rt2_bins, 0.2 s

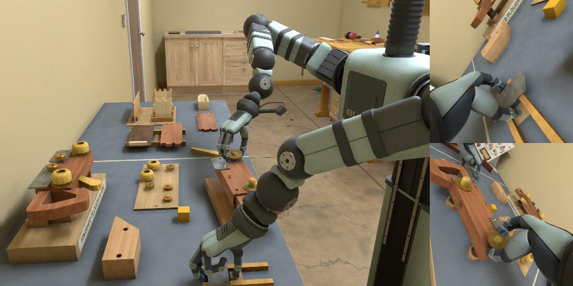R 409 -126 962, 6 11 -99, 92 39 10, 38, tips 13 14 104, 20 65 105, 5 64 105, -8 34 53. L 538 217 880, -1 1 -100, -98 17 1, 50, tips 12 -8 105, 20 -70 106, 6 -71 105, -9 -34 55. Base. Camera 675 746 1357, -22 -90 -37, -97 24 0

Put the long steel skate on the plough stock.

0 128 128 128 128 128 129 125 128 128 128 128 129 128 128 129 128 128 128 128 128 128 127 128 128 128 129 128 124 128 128 133 128 128 133 128 128 128 128 128 128 128
